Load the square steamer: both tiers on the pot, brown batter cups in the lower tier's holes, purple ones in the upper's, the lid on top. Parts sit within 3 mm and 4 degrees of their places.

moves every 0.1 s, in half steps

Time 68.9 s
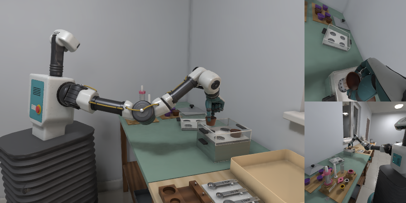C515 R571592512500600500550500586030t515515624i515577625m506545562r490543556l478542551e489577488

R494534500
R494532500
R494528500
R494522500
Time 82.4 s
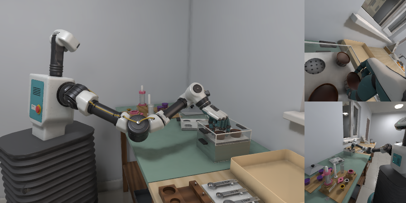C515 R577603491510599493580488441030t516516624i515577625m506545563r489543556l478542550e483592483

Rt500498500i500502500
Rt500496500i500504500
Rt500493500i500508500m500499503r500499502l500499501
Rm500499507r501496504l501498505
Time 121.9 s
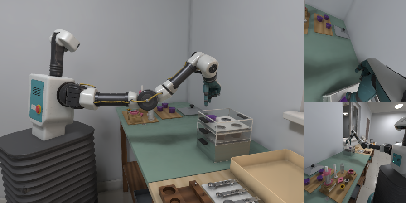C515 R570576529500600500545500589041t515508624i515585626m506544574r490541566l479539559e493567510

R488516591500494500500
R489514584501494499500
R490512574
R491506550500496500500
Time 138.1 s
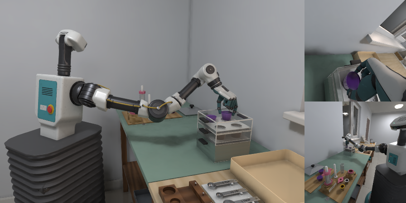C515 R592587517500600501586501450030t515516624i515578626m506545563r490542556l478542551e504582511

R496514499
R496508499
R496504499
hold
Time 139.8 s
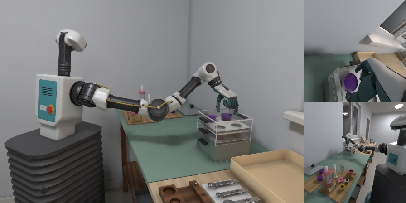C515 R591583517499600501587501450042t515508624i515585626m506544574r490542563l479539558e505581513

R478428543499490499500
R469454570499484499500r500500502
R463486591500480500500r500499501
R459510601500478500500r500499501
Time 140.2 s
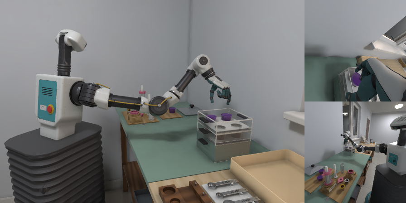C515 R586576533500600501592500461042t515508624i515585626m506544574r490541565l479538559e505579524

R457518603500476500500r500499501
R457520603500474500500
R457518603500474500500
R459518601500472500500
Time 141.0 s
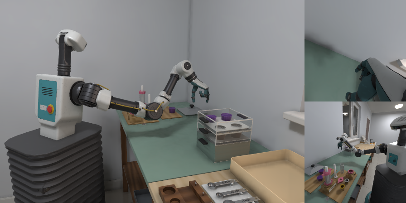C515 R570585575500600500600500499042t515508624i515585626m506544574r490540566l479538559e498592543

R459518601501470499500
R459520601500468500500
R459518601500468500500
R459520604500468500500
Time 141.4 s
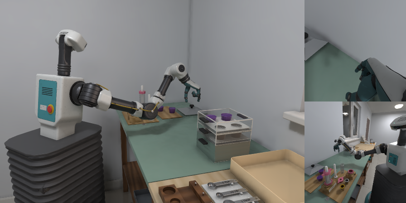C515 R562590595500600500598500521042t515508624i515585626m506544574r490540566l479538559e491595555

R459520604500468500500
R459518604500468500500
R457518603501468499500
R459518601501470499500
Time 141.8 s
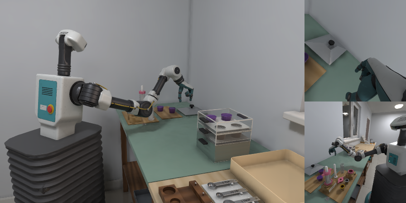C515 R554595617500600500591500542042t515508624i515585626m506544574r490540566l479538559e484595566

R459520601500470500500
R459518601500472500500
R457520603501472499500
R459518604503474500500
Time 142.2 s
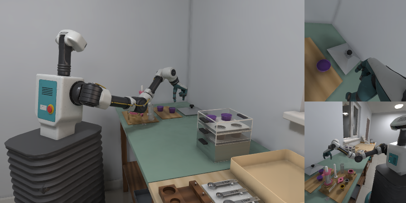C515 R547599637500600499581500559042t515508624i515585626m506544574r490540566l479538559e476591576

R460518603503476500500
R460524597500478500500
R463530589501480499500
R471540569501484499500
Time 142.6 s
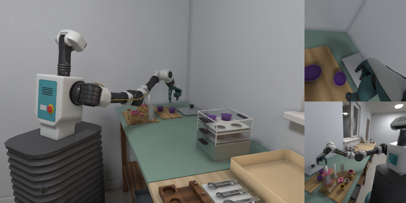C515 R539605657500600500571500571042t515508624i515585626m506544574r490540566l479538559e470583584

R480546547501488499500
R489544523
R494534506501496499500
R496520499
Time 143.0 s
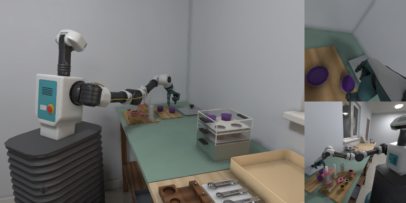C515 R538614662500600500567500574042t515508624i515585626m506544574r490540566l479538559e468582586

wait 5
R497496497
hold
R498496496
hold
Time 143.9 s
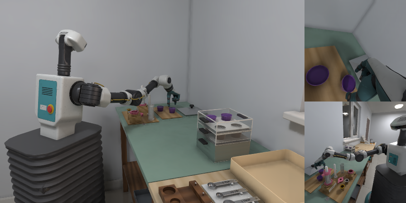C515 R538614661501600500567500574042t515508624i515585626m506544574r490540566l479538559e468583586

hold
hold
R497514497
R497532497500500503500
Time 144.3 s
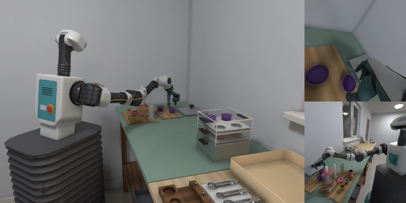C515 R538617661500600500567500574042t515508624i515585626m506544574r490540566l479538559e468583586

R496538496
R497524497
R497512497
hold
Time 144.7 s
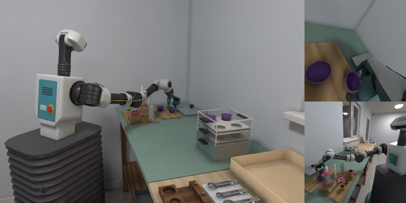C515 R538622661499600500567500574042t515508624i515585626m506544574r490540566l479538559e468585585

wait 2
Rt500505500i500497500
hold
Ri500497500
Rt500504500i500497500
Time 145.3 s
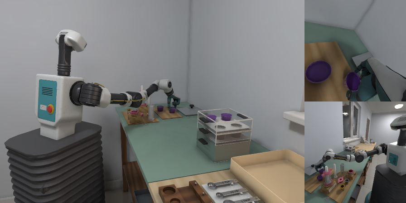C515 R538622661499600500567500574035t515512624i515582626m506544574r490540566l479538559e468585585

Ri500496500
Rt500503500i500495500
Rt500504500i500494500
Rt500499500i500499500
Rt501504500i501495499m500500499r500500499l500501500
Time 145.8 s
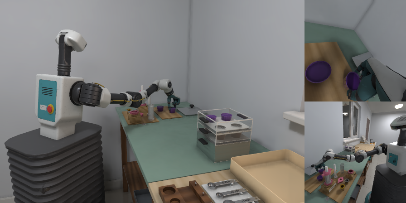C515 R538622661499600500567500574032t515514624i515578626m506544574r490540566l479539559e468585585

Rt501508499i501491498m500500497r500500497l500501498
R496490499t501509499l501500497
R496466496500502500500t501510499i501492499m500500497r500500497l501500497
R497438492500504500500t500510499m500500497r500500497l501500498
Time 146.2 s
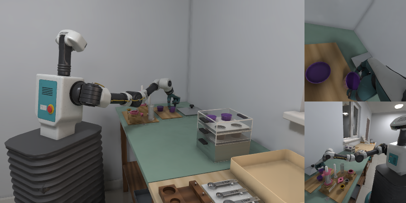C515 R538619661499600500568501573030t515515624i515577625m506544571r490540562l479539556e469585585

R508420469501508499500m500500497r500500497l500500498
R518418440500512500500t500509499m500500497r500500497l500500498
R528436413500516500500
R532448400500518500500m500500497r500501497l500501498
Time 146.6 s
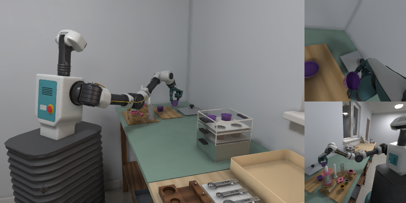C515 R543605648500600501574500567030t515516624i515577625m506544567r491540559l479539554e472587582

R533462393499520501500
R534462392499522501500m500500497l500501498
R536464390499524501500r499501499
R534464392499524499500
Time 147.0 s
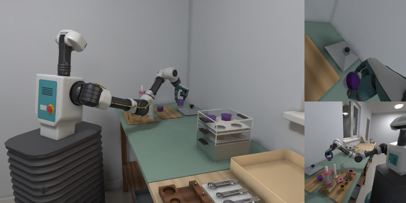C515 R550598627499600501584500555030t515516624i515577625m506544564r490541557l479541552e479594573

R534464392499526499500t501509499m500501499r499501499l500501499
R534464392500526500500
R537462392499526501500
R536464393499526501500r500501499
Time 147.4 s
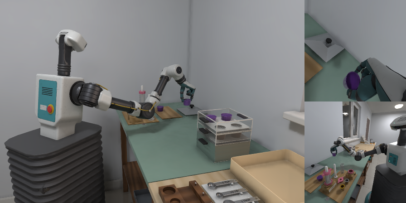C515 R558592605499600500592501538030t515516624i515577625m506545563r490542556l478541551e487596561

R536464393500528500500
R534464392500528500500
R534462392499528499500
R534462392499530499500
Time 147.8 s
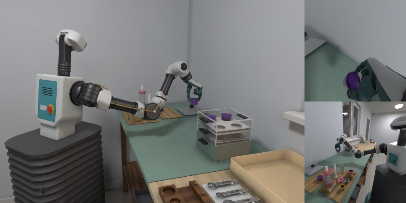C515 R565585583500600500598500520030t515516624i515577625m506545563r490543556l478542551e495594549

R536462393500530500500
R536464393500528500500
R534464392500528500500
R534464392497528500500
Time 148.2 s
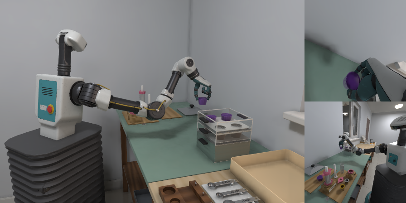C515 R573579562500600501600500500030t515516624i515577625m506545563r490543556l478542551e501589536

R534462392500528500500
R534462394500528500500
R534462392499528499500
R534464392499526499500
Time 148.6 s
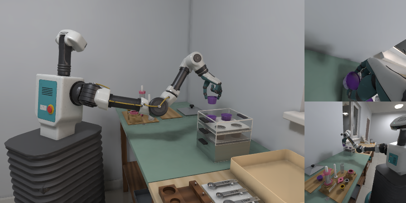C515 R581572540499600500598501480030t515516624i515577625m506545563r490543556l478542551e504582527

R534464392499526499500
R534464392500524500500
R534464394500524500500
R533466393499522499500
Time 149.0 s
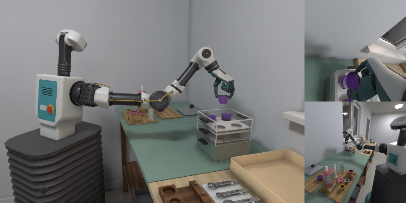C515 R589566518499600501593501464030t515516624i515577625m506545563r490543556l478542551e506571522

R534474394499520499500
R533488396499520499500
R526512414499516499500
R518532437497512497500
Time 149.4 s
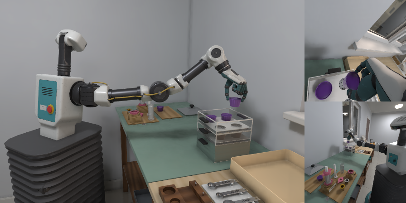C515 R595566499499600501588501453030t515516624i515577625m506545563r490543556l478542551e507559520

R509540464497508497500
R502536483499506499500
R497520494
hold
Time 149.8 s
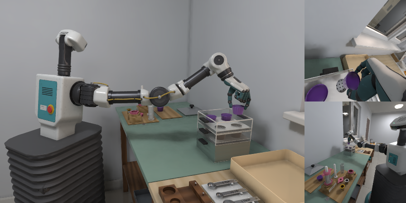C515 R597572496499600500586501450030t515516624i515577625m506545563r490543556l478542551e507564516

hold
hold
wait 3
R493498502
hold
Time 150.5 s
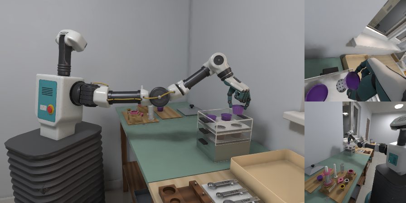C515 R597572496500600500586500450030t515516624i515577625m506545563r490543556l478542551e507565516

R493498502
hold
hold
hold
R494512497501502499500
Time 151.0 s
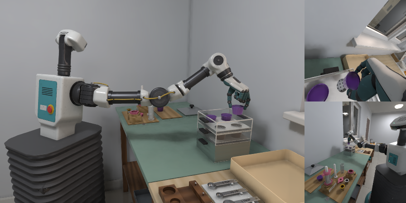C515 R597573496500600500586500450030t515516624i515577625m506545563r490543556l478542551e507565515

R494528497
R494536497501500499500
R493534499
R493534499
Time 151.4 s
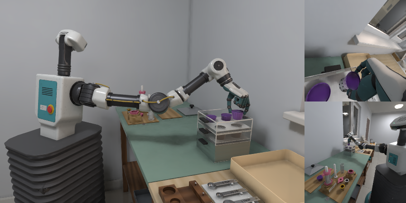C515 R597580496500600501586500449030t515516624i515577625m506545563r490543556l478542551e506572508

R494534500
R494530500
R493524499
R494518497
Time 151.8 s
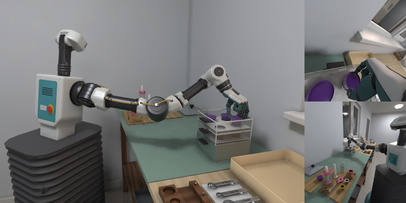C515 R597586496500600501586500449030t515516624i515577625m506545563r490543556l478542551e504576499

R493514499
R494510500
R493504499
hold
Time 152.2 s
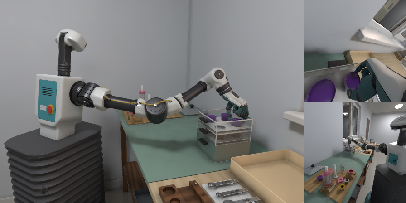C515 R597589496500600501586500449030t515516624i515577625m506545563r490543556l478542551e503576496

hold
hold
Rt501504500i500496500
Rt501500500i500499500
Rt500498500i500502500
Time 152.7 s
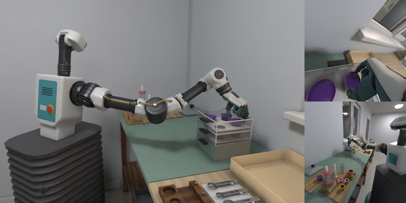C515 R597589496500600501586500449031t516515625i515578625m506545563r490543556l478542551e502576495

Rt499496500i500504500
Rt499493500i500507500m500499503r500499502l500499501
Ri500506500m500499506r500498506l501497503
R496498499t500497500m500500506r500499505l501498505
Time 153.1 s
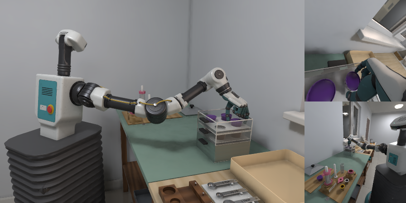C515 R597589496500600501586500449040t515509625i515584625m506544566r490541558l478540552e502576495

Ri500501500m500500506
R494484497m500500505r500500502l500500502
R494460497r500500502l500500502
R493440502500496500500m500500502r500500502
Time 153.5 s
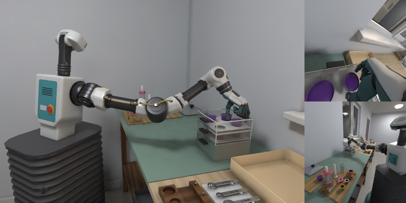C515 R597586496500600501586500449041t515508625i515585625m506544573r490541562l478539556e504576500

R492430514497486497500r500500502l500500502
R492428526494476494500r500500502
R491436541494468492500r500500502l501500502
R490450560494464492500
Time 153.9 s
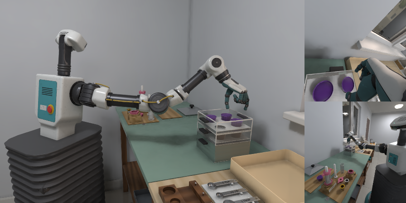C515 R596573501503600499593497463041t515508625i515585625m506544574r490541565l478539558e506571509

R488460574494462492500r500499501
R486466584496462490500
R485470588497462489500
R481476590497462489500
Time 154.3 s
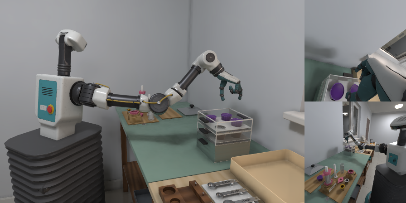C515 R595567517511599497599489488041t515508625i515585625m506544574r490540566l479539559e506574512

R478480592497462489500
R477482591498462490500
R474484594498462490500
R473488593497462489500
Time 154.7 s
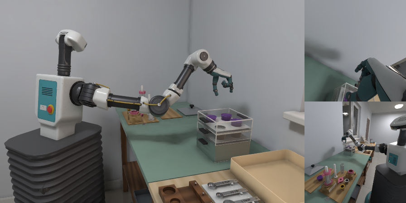C515 R591563536519598498597482515041t515508625i515585625m506544574r490540566l479539559e506577516

R470490593497462489500
R468492591497462489500
R465494591495462487500
R464498590495462487500
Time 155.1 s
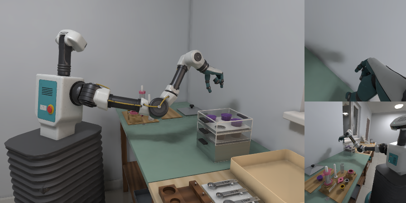C515 R586563555527596501588475540041t515508625i515585625m506544574r490540566l479539559e505581521

R461500590497462489500
R460500589497462489500
R458502587494464489500
R457504586494464489500
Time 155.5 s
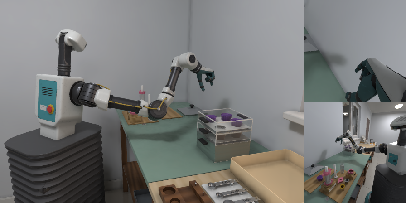C515 R579564573534594505572471562041t515508625i515585625m506544574r490540566l479539559e503586527

R455506587495462487500
R454508586495462487500
R453510585494462489500
R450512585494464489500
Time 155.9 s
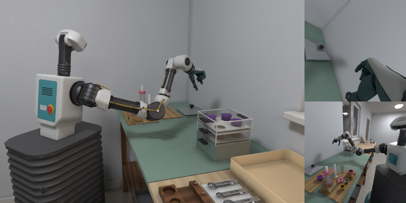C515 R570566591539591511551468580041t515508625i515585625m506544574r490540566l479539559e500590536

R448514583495464487500
R447518582495462487500
R447520579494462489500
R445520581494462489500
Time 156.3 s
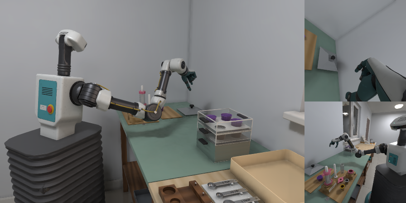C515 R560570608543588518525469592041t515508625i515585625m506544574r490540566l479539559e496594545

R444522579494464489500
R444526579494464489500
R442528578494462489500
R442530578494462489500
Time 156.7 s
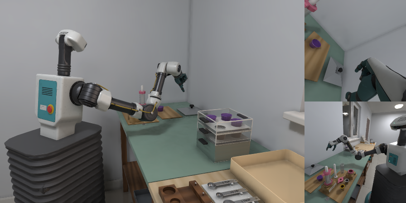C515 R549576625544586526499472596041t515508625i515585625m506544574r490540566l479539559e490598555

R441532576493462490500
R441534576493464490500
R442538575494462489500
R442540572494462489500
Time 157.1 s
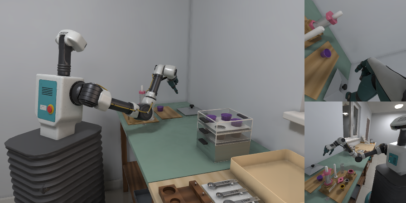C515 R538583641543584533472478593041t515508625i515585625m506544574r490540566l479539559e483599564

R444542571494462489500
R445542569493462490500
R445544566494462492500
R448546563494462492500
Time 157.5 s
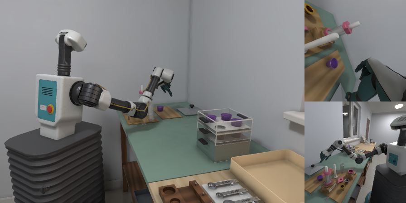C515 R527593656539583540447485583041t515508625i515585625m506544574r490540566l479539559e476598572

R452548559496462490500
R455548553496462490500
R462548546496462490500
R468544539494462489500
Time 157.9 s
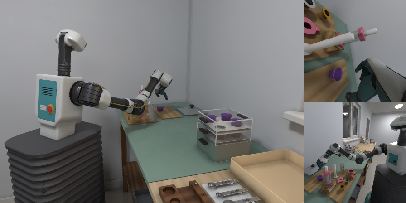C515 R519603667533582546426492566041t515508625i515585625m506544574r490540566l479539559e472594579

R475544529494464489500
R481540520496466490500
R490534507497476494500
R496526502498486496500
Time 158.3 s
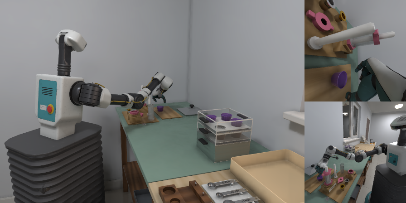C515 R515612672527582550412499548041t515508625i515585625m506544574r490540566l479539559e472586582

R497514497
hold
hold
hold
hold
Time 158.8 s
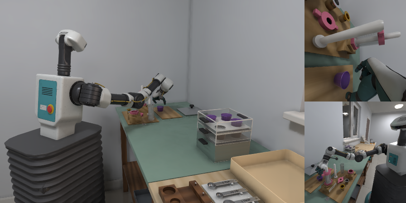C515 R515614672527582551411500546041t515508625i515585625m506544574r490540566l479539559e472586582

R497496497
hold
R497494497
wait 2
R497496497
R497502497
R497520497
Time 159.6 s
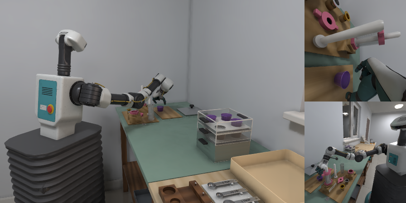C515 R515615672527582551411500546041t515508625i515585625m506544574r490540566l479539559e472586582

R496536499
R497536500
R497526500
R496512499
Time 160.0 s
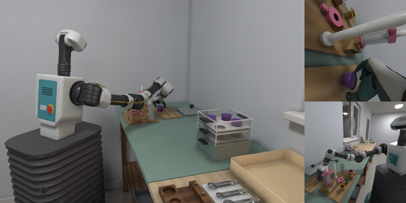C515 R515622672527582551411500546041t515508625i515585625m506544574r490540566l479539559e472588582

hold
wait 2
Rt500504500i500495500
hold
Rt500504500i500495500
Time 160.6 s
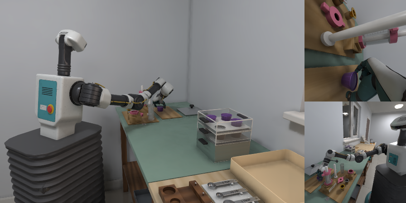C515 R515622672527582551411500546037t515511625i515582625m506544574r490540566l479539559e471588582

Rt500503500i500495500
Rt500503500i500495500
Rt500503500i500495500
Rt500500499i500499500
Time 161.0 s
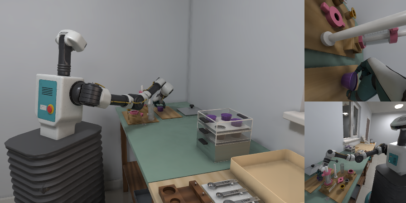C515 R515622672527582551411500546032t515513625i515577626m506544574r490540566l479539559e471588582

Rt500505499i500495499r500500499
Rt501509499i501492499m500500497r500500497l500500497
Rt500509500l501500497
R497488497t500510500i501491499m500500497r500500497
